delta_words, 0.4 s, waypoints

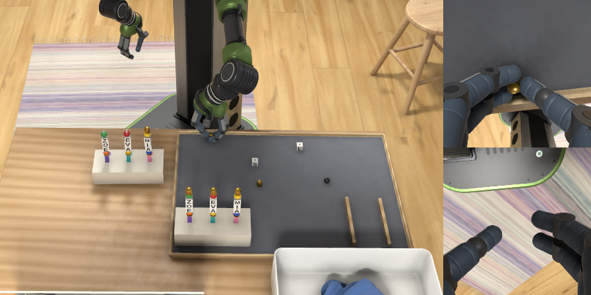R -288 1461 1844, -1 100 0, -62 0 -78, 27, tips 0 -23 145, 12 22 147, -12 22 147. L -3 1255 1225, 0 100 0, -97 0 22, 2, tips 0 11 145, 12 -6 146, -12 -11 147. Base. Camera 2102, 2 73 68, 100 -2 0

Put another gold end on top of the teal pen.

R right 0 close 1t500500500i500500500m500500500 L left 1 up 12 near 1 tipaway 0 close 2t500494498i500502499m500507497 B500500500
